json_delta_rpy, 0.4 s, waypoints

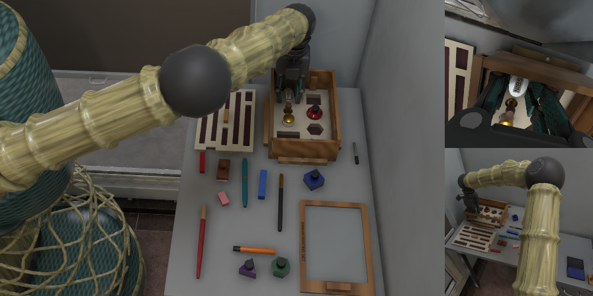R 741 185 40, 0 0 -100, 100 -6 0, 35. Camera 592 -820 1074, -2 62 -78, 100 1 -1

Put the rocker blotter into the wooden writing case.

{"arm": {"position": {"x": 0.3, "y": -0.5, "z": 28.8}}}
